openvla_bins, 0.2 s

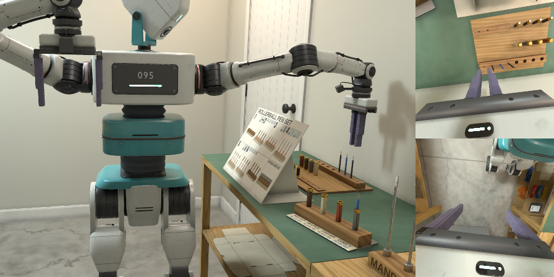R -351 -95 1043, -3 98 21, 98 -1 20, 128. L 541 15 1491, -4 98 20, -27 -21 94, 18. Base. Camera 486, 3 -98 -21

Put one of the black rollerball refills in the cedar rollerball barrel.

128 128 128 128 128 128 255 134 136 151 128 130 127 35 128 128 128
